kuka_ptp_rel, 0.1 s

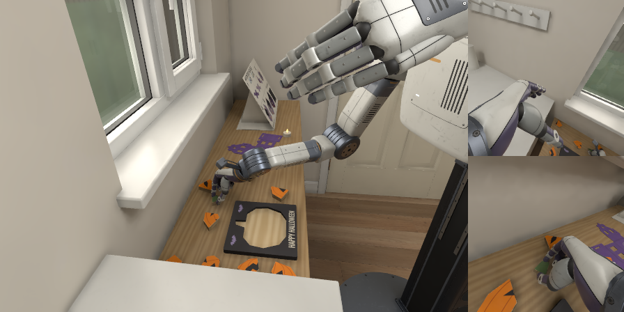R joints 14 12 -19 87 -24 -76 102, 600 -269 741, 41 10 -91, 29 -96 3, 14, tips 15 26 124, 15 66 125, 7 44 70, -10 41 62, -22 39 57. L joints 74 58 -30 136 67 -90 106, 473 171 1268, 38 -66 -65, -89 -44 -8, 96, tips 15 12 123, 21 -106 124, 4 -106 125, -13 -107 122, -28 -104 102. Torso joints 710. Base. Camera 627 504 1355, -11 -85 -51, -99 15 -5

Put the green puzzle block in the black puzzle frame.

R: PTP_REL {A1 0.21, A2 0.14, A3 0.19, A4 1.37, A5 0.85, A6 -1.35, A7 -1.51}
R: GRIP(0.0)
